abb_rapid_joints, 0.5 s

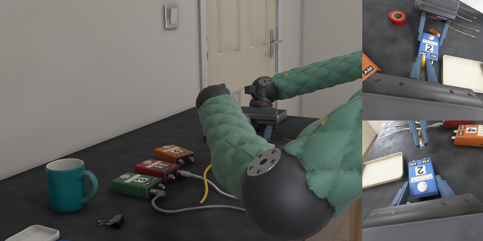R joints 44 55 -63 91 -60 60 -83, 747 -270 25, -5 81 -59, 100 6 0, 65. L joints 51 23 -69 93 -101 49 -34, 758 -163 60, 5 -77 -64, -100 -6 0, 11. Torso joints 769. Camera 355 979 416, 43 -87 -24, -90 -43 -4
T_ROB_R: MoveAbsJ [44.5,55.0,-63.1,90.7,-60.0,59.7,-82.6], vmax, fine, tool0;
T_ROB_R: g_MoveTo 64.5;
T_ROB_L: MoveAbsJ [50.6,23.1,-68.9,92.8,-100.7,49.3,-33.6], vmax, fine, tool0;
T_ROB_L: g_MoveTo 11.4;
Set_torso [768.7];

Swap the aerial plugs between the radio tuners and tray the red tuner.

T_ROB_R: MoveAbsJ [44.4,55.0,-63.1,90.7,-60.0,59.7,-82.8], vmax, fine, tool0;
T_ROB_R: g_MoveTo 54.6;
T_ROB_L: MoveAbsJ [49.5,23.0,-69.4,91.0,-100.0,48.8,-36.8], vmax, fine, tool0;
T_ROB_L: g_MoveTo 0.0;
